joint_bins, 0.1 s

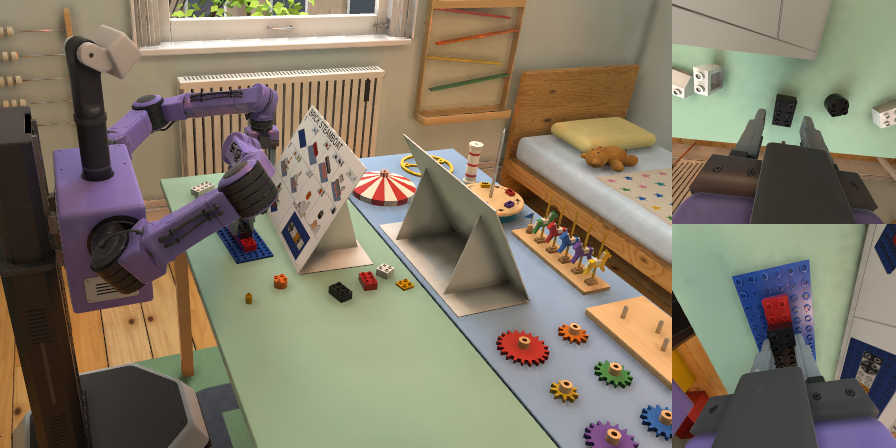R joints 126 18 73 109 -32 -90 14, 376 13 42, 0 0 -100, 100 7 0, 31. L joints 99 61 95 95 -39 -128 -14, 518 327 49, 0 0 -100, -100 7 0, 50. Torso joints 480. Base. Camera 6 -1394 889, 35 79 -50, 93 -37 6

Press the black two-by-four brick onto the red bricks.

128 128 128 128 128 128 128 0 128 128 128 128 128 128 128 137 128 128 128 128
